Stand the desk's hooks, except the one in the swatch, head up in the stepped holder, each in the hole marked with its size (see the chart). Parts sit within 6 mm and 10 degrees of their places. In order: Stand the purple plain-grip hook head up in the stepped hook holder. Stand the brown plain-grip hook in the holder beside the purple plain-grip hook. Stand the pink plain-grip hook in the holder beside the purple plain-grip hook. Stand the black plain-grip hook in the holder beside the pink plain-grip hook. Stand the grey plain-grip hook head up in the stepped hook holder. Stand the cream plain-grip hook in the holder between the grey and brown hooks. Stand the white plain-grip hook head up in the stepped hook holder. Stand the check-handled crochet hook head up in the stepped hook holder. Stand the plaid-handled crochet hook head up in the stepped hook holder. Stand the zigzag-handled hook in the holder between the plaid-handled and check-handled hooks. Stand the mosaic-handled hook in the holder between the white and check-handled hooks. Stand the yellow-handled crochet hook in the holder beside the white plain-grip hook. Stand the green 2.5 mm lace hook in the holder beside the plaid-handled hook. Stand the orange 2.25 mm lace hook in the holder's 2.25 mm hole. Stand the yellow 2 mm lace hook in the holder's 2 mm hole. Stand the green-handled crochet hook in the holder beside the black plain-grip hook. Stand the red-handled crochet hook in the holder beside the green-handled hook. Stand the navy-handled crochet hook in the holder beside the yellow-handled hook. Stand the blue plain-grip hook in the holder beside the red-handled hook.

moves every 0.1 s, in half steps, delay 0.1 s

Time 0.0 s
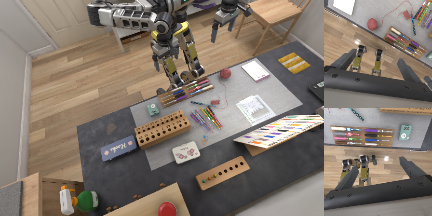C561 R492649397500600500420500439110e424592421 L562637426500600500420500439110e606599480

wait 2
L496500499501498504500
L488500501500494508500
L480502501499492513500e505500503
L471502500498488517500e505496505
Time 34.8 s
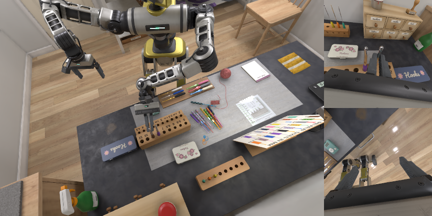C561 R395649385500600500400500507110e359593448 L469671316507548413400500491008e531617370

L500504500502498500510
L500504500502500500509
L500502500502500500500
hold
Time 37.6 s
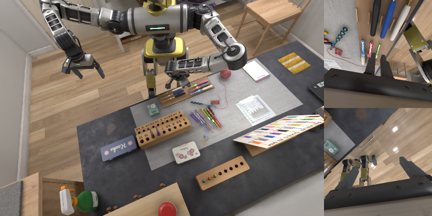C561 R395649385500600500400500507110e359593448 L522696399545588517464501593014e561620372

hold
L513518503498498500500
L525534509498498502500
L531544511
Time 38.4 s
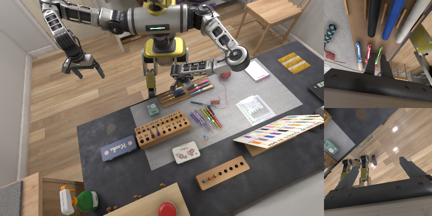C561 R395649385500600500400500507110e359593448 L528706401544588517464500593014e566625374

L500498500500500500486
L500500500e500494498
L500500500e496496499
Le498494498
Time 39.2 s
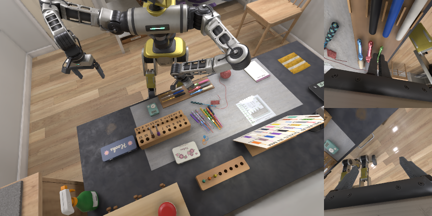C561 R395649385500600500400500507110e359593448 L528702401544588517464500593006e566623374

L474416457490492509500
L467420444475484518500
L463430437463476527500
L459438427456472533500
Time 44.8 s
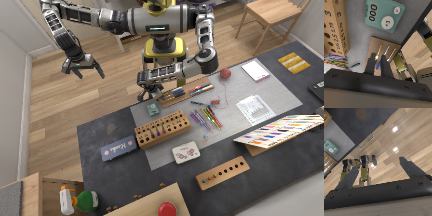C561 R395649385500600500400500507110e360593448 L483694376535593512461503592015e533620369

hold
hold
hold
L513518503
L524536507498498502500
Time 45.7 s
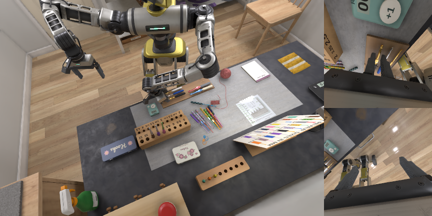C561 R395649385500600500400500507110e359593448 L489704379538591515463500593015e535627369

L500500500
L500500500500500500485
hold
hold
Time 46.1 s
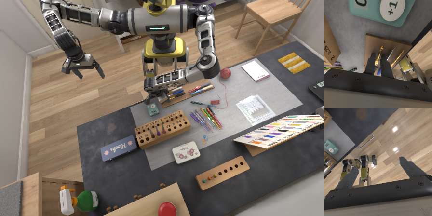C561 R395649385500600500400500507110e359593448 L490706380538592515463500593007e536627369

hold
L500496500
L500478498497498503500
L500458498491494506500e518464498
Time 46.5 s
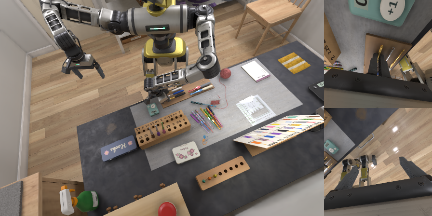C561 R395649385500600500400500507110e359593448 L490705380537592514463500593005e536627369

Re500496500 L500442492477486516500e537446500
L498432484463476527500e558436503
L498428472456470533500
L497424460456470533500
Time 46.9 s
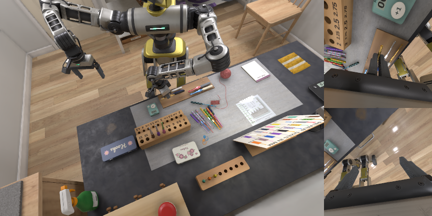C561 R395649385500600500400500507110e360593448 L490692377522597499451512586005e544617369

L496426448456470533500
L496428439456470533500
L497432431456470533500
L495436425454472533500
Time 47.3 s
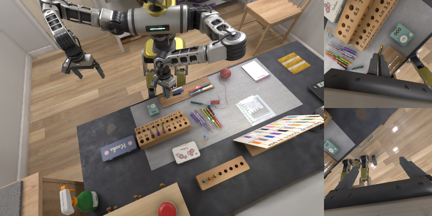C561 R395649385500600500400500507110e360593448 L489677366502595470429523567005e556607373

L496442421454472533500
L499446416455470535500
L501454414455470535500e522502505
L503464415454470533500
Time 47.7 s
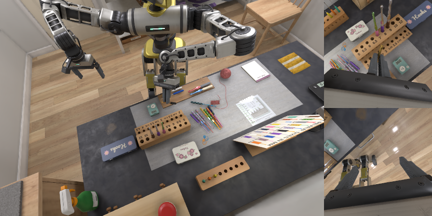C561 R395649385500600500400500507110e360593448 L489666351491582443413522545005e564604375

L504476417454470533500
L506486419456472533500
L508496426460474530500e490540490
L509504441465478524500
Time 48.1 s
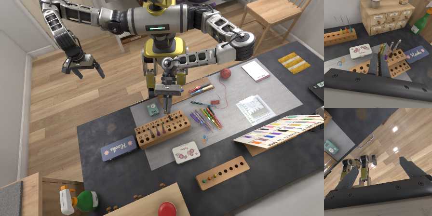C561 R395649385500600500400500507110e360593448 L490660331489552416402507517005e565610375

L505504466479488515500
hold
hold
hold
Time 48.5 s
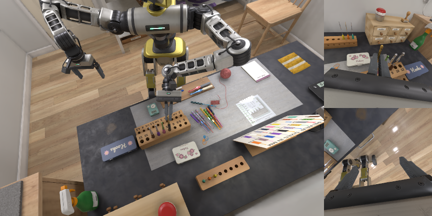C561 R395649385500600500400500507110e360593448 L491661325492540409400499509005e563615373

L498514498
L498526498
L498534500500500498500
L500534502
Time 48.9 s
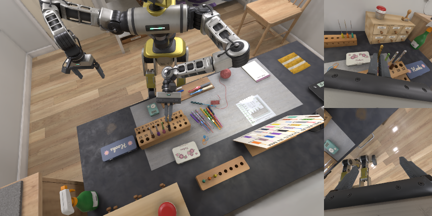C561 R395649385500600500400500507110e360593448 L490664324492541409400500509005e563617373

L500534502
L500532500e495514495
L500522500
hold
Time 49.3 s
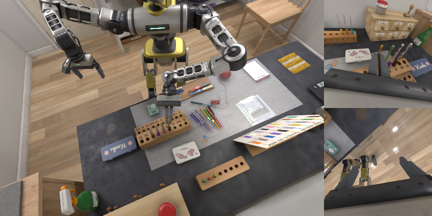C561 R395649385500600500400500507110e360593448 L490671325492540409400500509005e561621372

hold
L500500500500500500510
L500500500500500500507
L500498502
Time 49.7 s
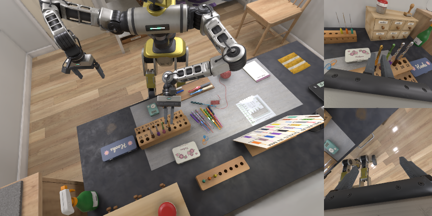C561 R395649385500600500400500507110e360593448 L490671325492540409400500509015e561621372

L502492516502500500500
L504486534505502497500
L511484547518510488500
L517488556532518476500e530448514
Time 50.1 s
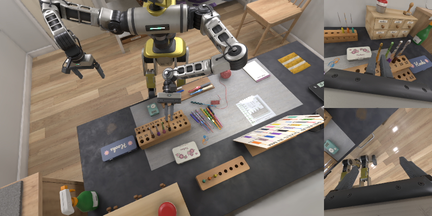C561 R395649385500600500400500507110e360593448 L491670330492543410401502510012e562621373

L521492565540524470500e535438519
L525498574544528467500e534440523
L528506580546528467500
L531512583545528465505
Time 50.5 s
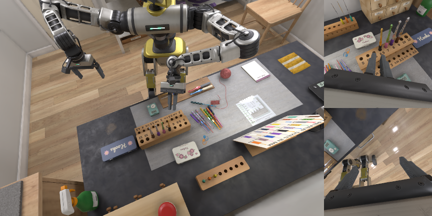C561 R395649385500600500400500507110e360593448 L496668344489569428406518531012e569609376

L536518586545528465500
L538522588545526465500
L540528587545526465500
L540532585548528467500e497488503
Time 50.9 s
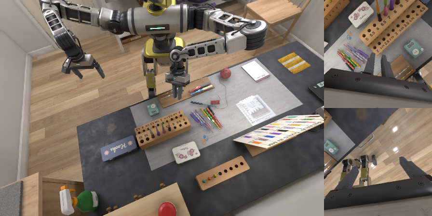C561 R395649385500600500400500507110e360593448 L504672362498590456421526555017e574603380

L541538583548528467500
L542540579545526465500
L542544575545526465500
L540546567545526465500
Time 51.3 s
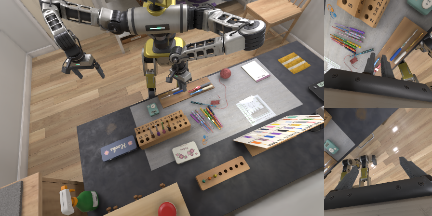C561 R395649385500600500400500507110e360593448 L512680379516598487440520578017e572602379

L540548557545528465500
L538550549542526468500
L535552537533520476500
L531550526523514483500
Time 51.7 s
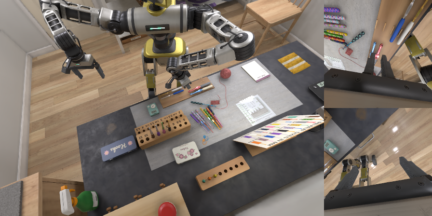C561 R395649385500600500400500507110e360593448 L520690391539591512460505592017e565609375

L517532512512508491500
L505512503503502497500
hold
hold
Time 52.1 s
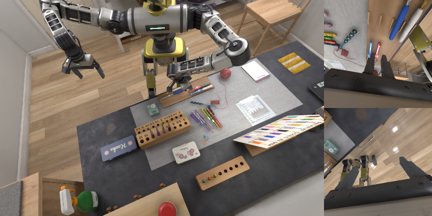C561 R395649385500600500400500507110e360593448 L524696393545588517465500594017e562615373

L511518504498500502500
L522536507498498502500
L529544512e515518505
L527542510
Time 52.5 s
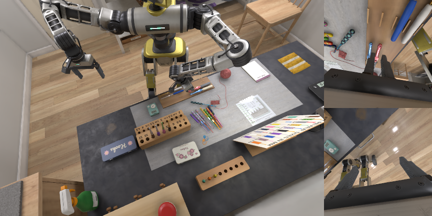C561 R395649385500600500400500507110e360593448 L527701394544588517464500593017e564617374

L518526506
hold
hold
L500500500500500500483
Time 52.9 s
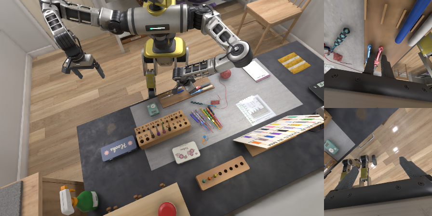C561 R395649385500600500400500507110e360593448 L530705396544588517464500593017e566619374

L500500500
hold
hold
L500496500
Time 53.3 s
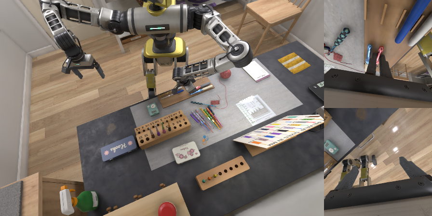C561 R395649385500600500400500507110e360593448 L530705396544588517464500593010e566619374

L498476498
L495450495497498503500
L479430480487492513500
L459420464473484525500
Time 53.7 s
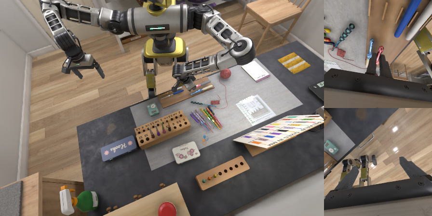C561 R395649385500600500400500507110e360593448 L529698395542590515463502593010e568616375

L439418446464478533500
L425422431459476536500
L418428420461476536500e498456511
L413434415461476536500
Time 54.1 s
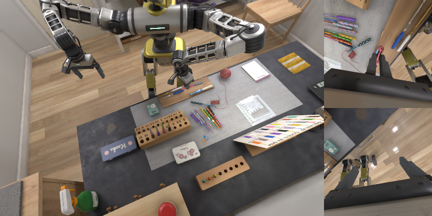C561 R395649385500600500400500507110e360593448 L518683385521598498449513585010e574605379

L410438412462478533500
L408444410464478531500
L409450408466480530500
L409454406466480532500e456492485
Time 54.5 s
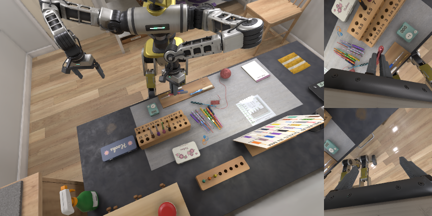C561 R395649385500600500400500507110e360592448 L496669364498595470429520568010e569599379

L410460402464480533500e449494485
L409464400464480531500
L411472397464478531500
L414478394462478533500
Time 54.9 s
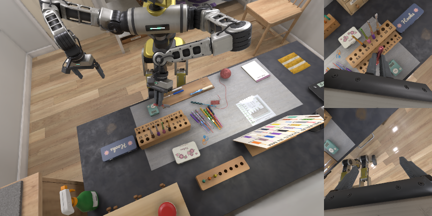C561 R395649385500600500400500507110e360593448 L477660343484582446416517551010e558599375

L418488392461478536500
L424498390461476536500e428546482
L436510398462478533500e429552485
L449516413467482528500
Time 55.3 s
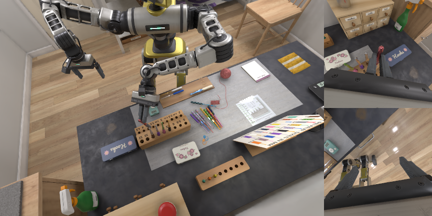C561 R395649385500600500400500507110e360592448 L460658320477559423406506532010e544606371

L474516449479490515500
hold
L500502500498500500500
hold
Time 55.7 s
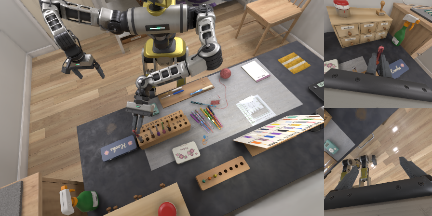C561 R395649385500600500400500507110e360592448 L455660311477546414403500526010e536614369

L502504500
L502516498
L500528498502500500500
L500534500
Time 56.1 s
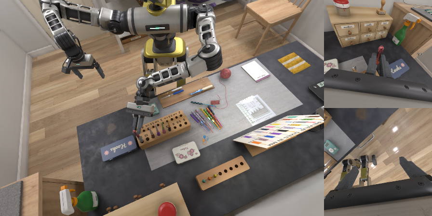C561 R395649385500600500400500507110e360592448 L455662311477547415403500526010e536615369

L500534500
L500536500e492514500
L500534500e492514500
L500520500
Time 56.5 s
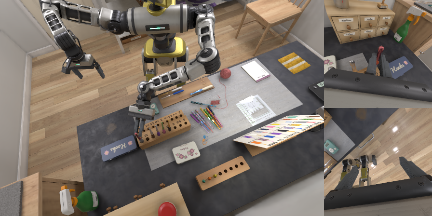C561 R395649385500600500400500507110e360593448 L455669310477547415403500526010e535619369

L500508502
hold
hold
L500502500500500500510
L500502500500500500508
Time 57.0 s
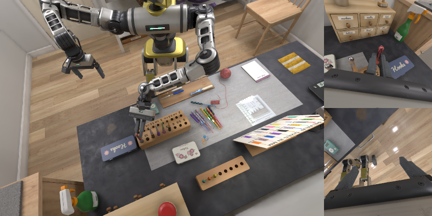C561 R395649385500600500400500507110e360593448 L455671311477547415403500526010e534620369

hold
hold
L498498502
L504490516
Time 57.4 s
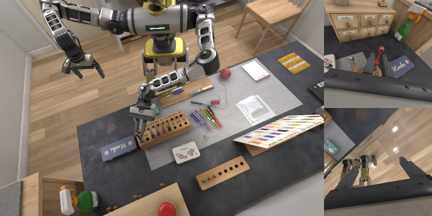C561 R395649385500600500400500507110e360593448 L455671311477547415403500526018e534621369

L509482533503502497500
L524478550515508486500
L539478565529516475500e542438505
L555484580536522467500e556430510
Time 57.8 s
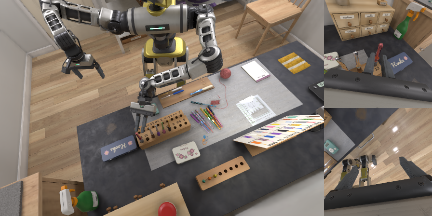C561 R395649385500600500400500507110e360593448 L456669316477549416404501527018e538617369

L566490592539524464500e561436515
L576500598541524464500e559452517
L582508598541522464500e558460520
L586516597540522466500e556470520
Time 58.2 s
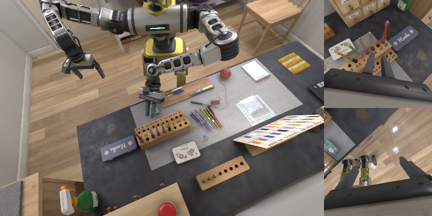C561 R395649385500600500400500507110e360593448 L470666335481577439413515546018e550604372

L587522595538522467500
L589528593536522467500
L589532593538522467500
L590536588538520467500
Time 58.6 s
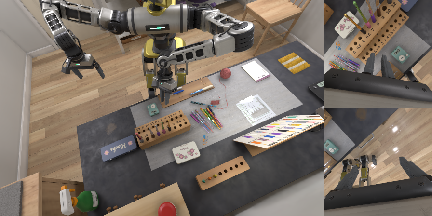C561 R395649385500600500400500507110e360593448 L489670356493593463426520564018e562600376

L589542586537522465500e531504509
L590550582539522464500
L590554578541524464500
L583562569543524462500
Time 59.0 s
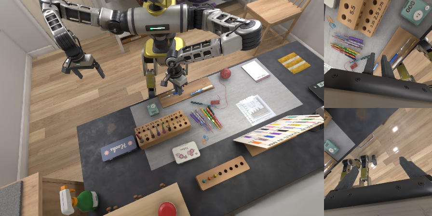C561 R395649385500600500400500507110e360593448 L507679374513599489442517580018e568601378

L574566557541524462500
L558564540536520467500
L543556527529516475500
L523534513517510486500
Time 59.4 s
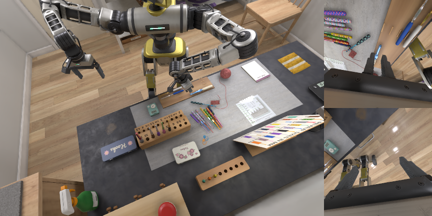C561 R395649385500600500400500507110e360593448 L522690385536593510458506591018e567610375

hold
hold
hold
hold
L513516503500500498500
